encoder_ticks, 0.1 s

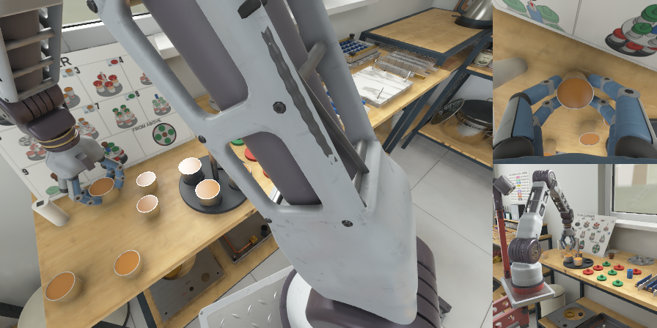R joints -41 30 103 0 47 96, 720 358 39, 0 0 -100, 56 -83 0, 38, tips 18 -27 146, 18 27 146, -18 27 146, -18 -26 146. Torso joints 352. Base. Camera 304 159 462, 62 -26 -74, -39 -92 0
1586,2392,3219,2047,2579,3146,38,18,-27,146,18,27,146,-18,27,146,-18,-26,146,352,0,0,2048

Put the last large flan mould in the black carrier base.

1586,2392,3219,2047,2579,3146,22,18,-17,144,18,16,143,-18,15,143,-18,-16,143,352,0,0,2048
